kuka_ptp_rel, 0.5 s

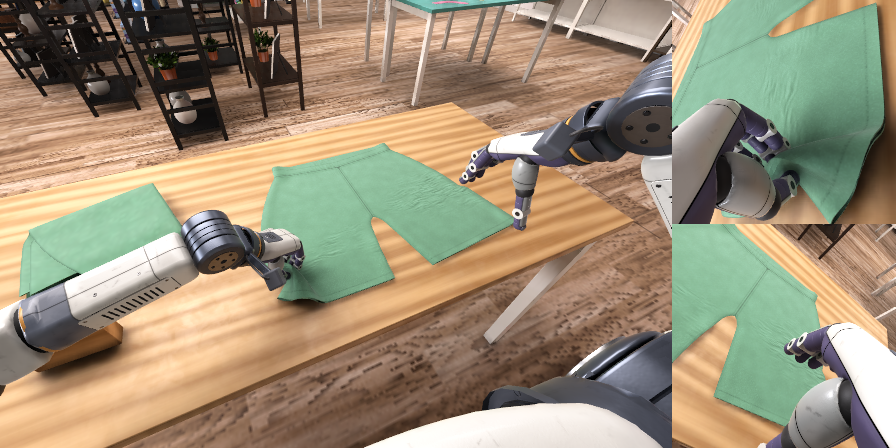R joints -10 64 49 138 78 -102 27, 357 -397 231, 0 0 -100, 100 0 0, 96, tips 15 -12 123, 21 106 124, 4 106 125, -13 107 122, -28 104 102. L joints 65 23 -81 104 54 -58 22, 486 -72 25, 1 -1 -100, -50 87 -2, 4, tips 16 -42 121, 21 -60 124, 4 -63 124, -13 -59 122, -28 -60 109. Torso joints 636. Base. Head -22 47. Camera 124 -31 547, 63 -26 -73, -38 -92 0

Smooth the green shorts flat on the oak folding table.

L: PTP_REL {A1 -0.25, A2 1.17, A3 0.08, A4 1.35, A5 -0.14, A6 -0.08, A7 0.16}
L: GRIP(0.0)
